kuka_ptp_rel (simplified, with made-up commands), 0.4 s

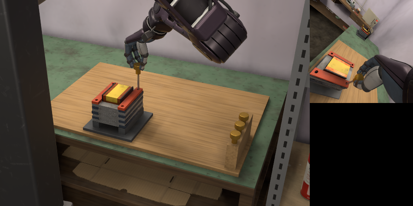R joints 20 41 -41 99 63 -54 -37, 428 -122 184, 4 -1 -100, 41 91 1, 17, tips 13 23 105, 18 52 105, 4 53 106, -10 47 103, -24 48 92. Torso joints 909. Base. Camera -607 -414 700, 84 19 -51, 23 -97 1

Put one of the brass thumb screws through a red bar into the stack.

PTP_REL {A1 -0.27, A2 -0.69, A3 -0.37, A4 -1.89, A5 0.17, A6 1.13, A7 -1.50}
GRIP(2.5)
